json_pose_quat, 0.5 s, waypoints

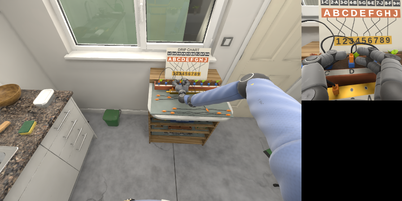R 1120 -268 945, 99 -9 -10, -10 -99 -7, 24, tips 0 -25 158, 15 22 160, -15 21 160. Base. Camera 139 -5 1713, 68 2 -73, 2 -100 0
{"arm": {"position": [1.120, -0.268, 0.945], "rotation": [0.010, 0.739, -0.060, 0.671], "gripper": 0.024, "thumb": [0.000, -0.025, 0.158], "index": [0.015, 0.022, 0.160], "middle": [-0.015, 0.021, 0.160]}, "base": [0.000, 0.000, 0.000]}

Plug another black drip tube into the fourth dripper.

{"arm": {"position": [1.088, -0.265, 0.950], "rotation": [0.009, 0.737, -0.060, 0.673], "gripper": 0.022, "thumb": [0.000, -0.024, 0.159], "middle": [-0.015, 0.022, 0.160]}}
